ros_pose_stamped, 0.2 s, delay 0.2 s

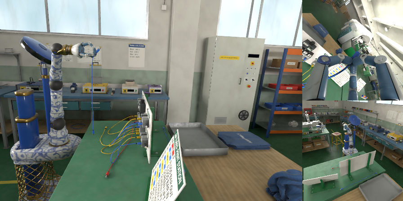R 419 -274 645, 98 -21 -4, -16 -84 51, 3, tips 0 -10 133, 8 4 130, -8 6 133. Base. Camera 594 -1508 647, 15 96 -24, 99 -14 4
pose: {position: {x: 0.4188, y: -0.2744, z: 0.6450}, orientation: {x: 0.710, y: 0.117, z: 0.646, w: 0.255}}
gripper: {position: 0.0033}
thumb: {thumb_x: 0.0000, thumb_y: -0.0101, thumb_z: 0.1328}
index: {index_x: 0.0078, index_y: 0.0041, index_z: 0.1304}
middle: {middle_x: -0.0078, middle_y: 0.0062, middle_z: 0.1332}
base: {forward: 0.0000, left: 0.0000, turn_left: 0.000}

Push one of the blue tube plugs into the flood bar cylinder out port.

pose: {position: {x: 0.4214, y: -0.3477, z: 0.6418}, orientation: {x: 0.696, y: 0.027, z: 0.628, w: 0.346}}
gripper: {position: 0.0000}
thumb: {thumb_x: 0.0000, thumb_y: -0.0078, thumb_z: 0.1311}
index: {index_x: 0.0079, index_y: 0.0042, index_z: 0.1308}
middle: {middle_x: -0.0043, middle_y: 0.0030, middle_z: 0.1302}
base: {forward: 0.0000, left: -0.0001, turn_left: 0.000}
